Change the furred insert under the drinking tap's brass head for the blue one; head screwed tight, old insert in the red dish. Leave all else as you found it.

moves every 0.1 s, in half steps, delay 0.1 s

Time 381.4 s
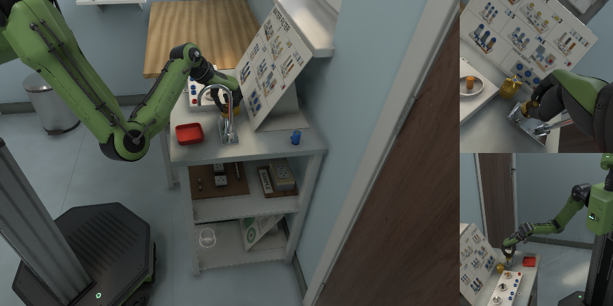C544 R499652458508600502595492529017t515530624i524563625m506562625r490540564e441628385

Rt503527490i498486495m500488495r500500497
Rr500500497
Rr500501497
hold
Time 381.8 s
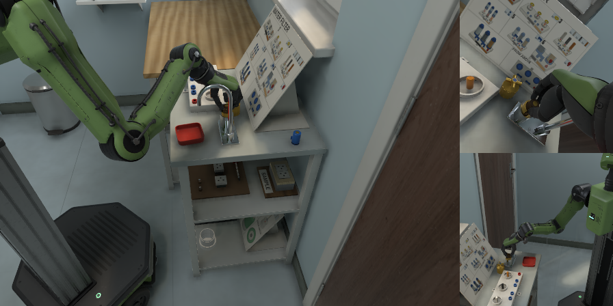C544 R499652458508600502595492529016t516531624i524562625m506561624r490540560e441628385

R501492502r500501498
R501482502
R500464503499502498500r500501498
R497448503496502498500
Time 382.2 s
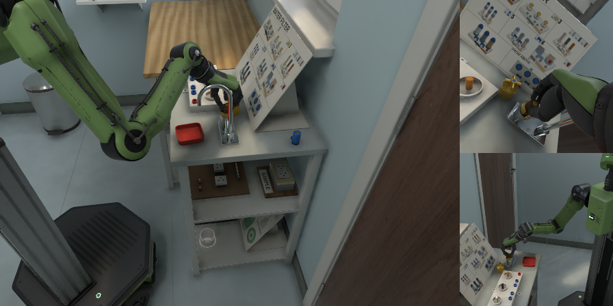C544 R499650458507600502596492529016t516531624i524562625m506561625r490541557e441628385

R480444501495494497500
R456458495490484498500
R438476491490476498500
R427492490492470496500
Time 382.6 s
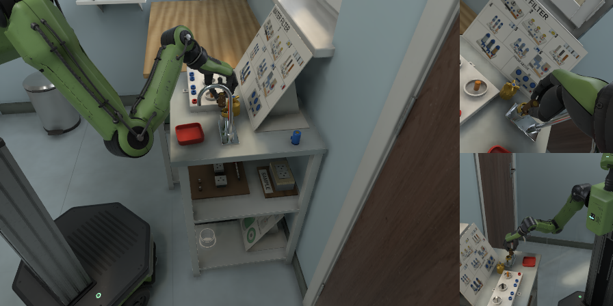C544 R493640457510599497593492536016t516531624i524562625m506562625r490542556e443627387

R419510487493468498500
R415522482496468498500
R427540478496470498500
R444556471495472497500
